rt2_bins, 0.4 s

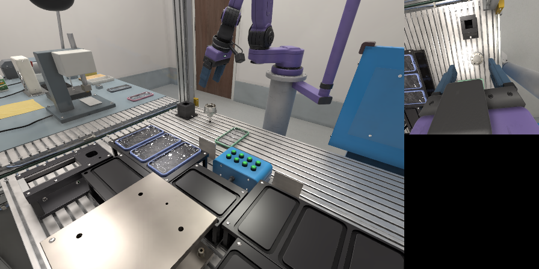R 340 103 184, 26 -23 -94, -67 -74 0, 76. Camera 420 839 387, -6 -86 -51, -100 7 0

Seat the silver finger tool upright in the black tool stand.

0 127 119 99 112 110 79 49
